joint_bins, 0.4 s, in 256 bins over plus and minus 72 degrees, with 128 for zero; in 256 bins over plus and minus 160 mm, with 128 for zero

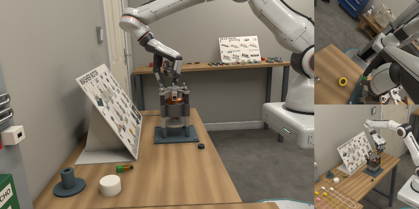R joints 10 36 72 -57 138 113, 567 -125 968, 2 7 -100, -100 -6 -2, 2, tips 21 50 176, 23 82 178, 9 65 89, -15 60 80, -31 59 72. Torso joints 470. Base. Camera 599 871 1165, 2 -96 -27, -100 0 -6

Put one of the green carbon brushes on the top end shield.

127 124 134 135 125 136 0 128 128 128 128 128 128 128 128 128 128 128 128 128 128 128 128 128 128 128
